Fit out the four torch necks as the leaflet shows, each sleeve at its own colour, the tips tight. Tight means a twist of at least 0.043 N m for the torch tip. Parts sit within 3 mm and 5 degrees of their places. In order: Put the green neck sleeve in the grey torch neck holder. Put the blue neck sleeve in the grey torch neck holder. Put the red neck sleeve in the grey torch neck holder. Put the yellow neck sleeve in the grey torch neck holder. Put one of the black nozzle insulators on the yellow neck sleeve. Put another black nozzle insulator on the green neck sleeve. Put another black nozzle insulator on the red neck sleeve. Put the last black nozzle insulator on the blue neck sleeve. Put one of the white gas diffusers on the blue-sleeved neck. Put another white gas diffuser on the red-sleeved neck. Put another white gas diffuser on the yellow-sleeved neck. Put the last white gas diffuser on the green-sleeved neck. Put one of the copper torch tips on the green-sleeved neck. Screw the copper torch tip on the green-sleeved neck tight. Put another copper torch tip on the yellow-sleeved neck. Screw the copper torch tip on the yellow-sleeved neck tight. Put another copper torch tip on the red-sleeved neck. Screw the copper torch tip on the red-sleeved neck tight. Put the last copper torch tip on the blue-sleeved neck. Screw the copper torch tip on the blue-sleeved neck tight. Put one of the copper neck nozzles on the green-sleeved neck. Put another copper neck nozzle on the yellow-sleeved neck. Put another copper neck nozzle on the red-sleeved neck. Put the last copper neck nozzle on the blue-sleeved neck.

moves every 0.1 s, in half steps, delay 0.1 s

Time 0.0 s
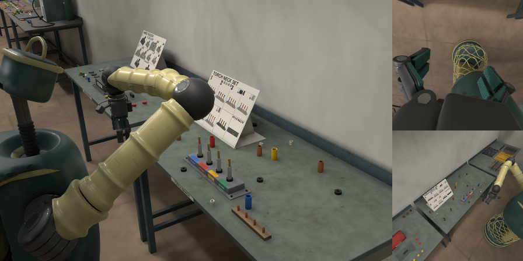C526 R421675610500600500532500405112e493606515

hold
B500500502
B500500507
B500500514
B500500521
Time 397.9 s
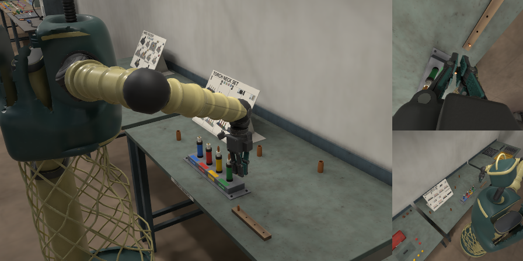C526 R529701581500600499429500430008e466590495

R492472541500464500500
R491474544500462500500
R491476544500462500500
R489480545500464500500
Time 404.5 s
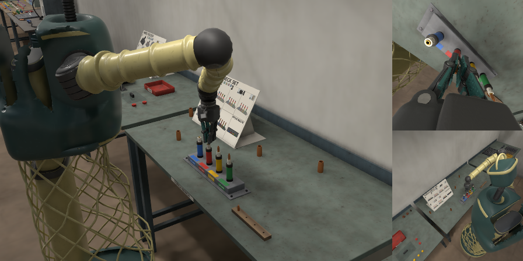C526 R504703651500600500583500444008e508581550

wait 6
R500500500500504500500
R502500499500510500500
R502500499500516500500
R502502499500526500500
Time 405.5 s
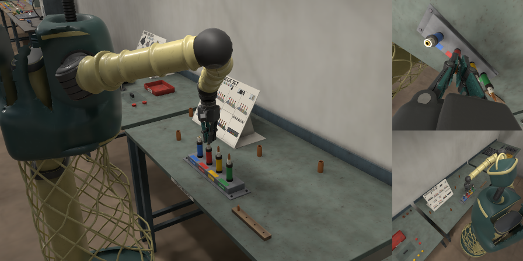C526 R504703651500600500581500441008e508581549

R504502499500534500500
R503500497500536500500
R503500497499538498500
R503502497499538498500
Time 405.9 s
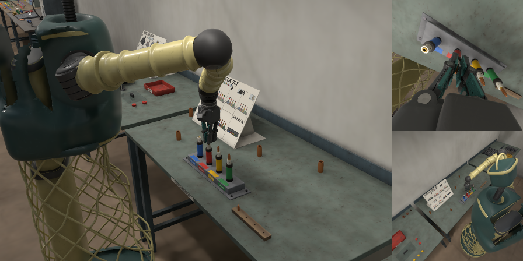C526 R505703650499600500565501424009e508581549

R503502497500536500500
R503502497500536500500e500508494
R503502497500538500500
R503500497500538500500
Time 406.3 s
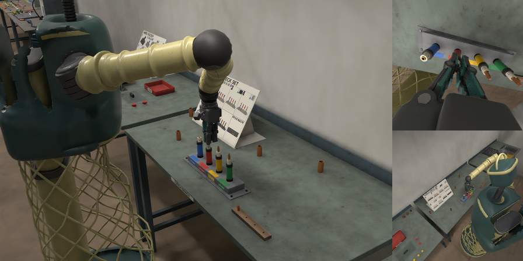C526 R505703650500600500541500409008e508582548

R503500497497536499500
R502500495497536499500
R502502495500538500500
R502500495500538500500e497508491
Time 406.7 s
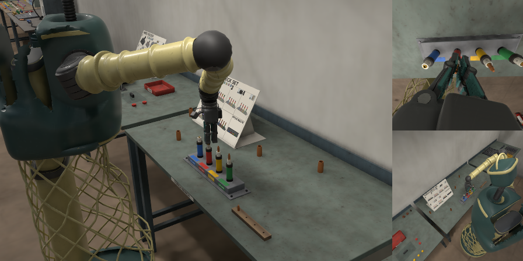C526 R505703649500600500514500401009e508582547

R500500496499536498500
R500500496499536498500
R500500496500538500500
R500500496500538500500
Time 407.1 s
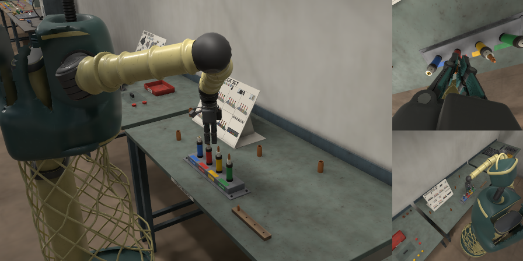C526 R505703648500600500485500401008e507583545

R500500496498536501500
R500500496498536501500
R499500496499538498500e499508492
R499500496499538498500
